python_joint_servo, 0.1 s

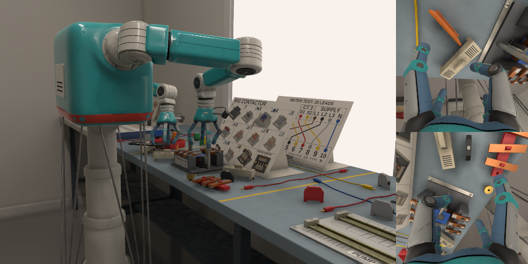R joints 80 35 -89 111 79 -74 -68, 359 -80 127, 1 0 -100, -95 32 -1, 65, tips 0 -29 123, 75 0 122, 0 50 123, -76 0 122. L joints 45 58 -65 122 -107 74 41, 318 196 83, -10 -23 -97, 88 -47 1, 70, tips 0 29 123, 76 0 122, 0 -55 123, -76 0 122. Torso joints 542. Base. Camera -297 -1329 381, 44 88 -15, 89 -45 0
right.servo_j([1.398, 0.610, -1.552, 1.935, 1.375, -1.296, -1.186])
right.gripper.move(0.065)
right.move_thumb(0.000, -0.029, 0.123)
right.move_index(0.075, 0.000, 0.122)
right.move_middle(0.000, 0.050, 0.123)
right.move_ring(-0.076, 0.000, 0.122)
left.servo_j([0.779, 1.006, -1.136, 2.130, -1.862, 1.290, 0.722])
left.gripper.move(0.070)
left.move_thumb(0.000, 0.029, 0.123)
left.move_index(0.076, 0.000, 0.122)
left.move_middle(0.000, -0.055, 0.123)
left.move_ring(-0.076, 0.000, 0.122)
torso.move(0.542)
base.move(0.000, 0.000, 0.000)

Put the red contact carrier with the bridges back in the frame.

right.servo_j([1.341, 0.767, -1.622, 2.075, 1.297, -1.230, -1.224])
right.move_index(0.076, 0.000, 0.121)
left.servo_j([0.780, 1.007, -1.136, 2.131, -1.863, 1.290, 0.724])
left.move_thumb(0.000, 0.028, 0.123)
left.move_index(0.076, 0.000, 0.121)
left.move_middle(0.000, -0.055, 0.124)
left.move_ring(-0.076, 0.000, 0.121)
